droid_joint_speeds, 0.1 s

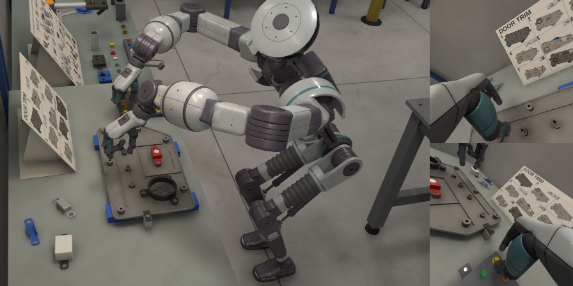R joints 113 65 -72 122 70 -65 31, 696 -219 63, 0 0 -100, 89 46 0, 14, tips 21 34 153, 23 81 154, 8 55 93. L joints -17 139 56 113 75 -67 86, 770 153 143, -2 0 -100, -98 -21 2, 29, tips 22 -24 153, 22 -93 155, 9 -55 93. Torso joints 282. Base. Camera 952 1518 1348, -27 -72 -64, -96 28 10

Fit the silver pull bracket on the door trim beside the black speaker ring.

[0.00, 0.00, 0.00, -0.01, 0.01, 0.00, -0.01, 0.88, 0.000, 0.000, 0.000, 0.000, 0.000, 0.000, 0.000, 0.000, 0.000, -0.20, 0.11, 0.06, -0.60, 0.10, -0.03, -0.24, 0.76, 0.000, 0.000, 0.000, 0.000, 0.000, 0.000, 0.000, 0.000, 0.000, -0.003, 0.000, 0.000, 0.00]
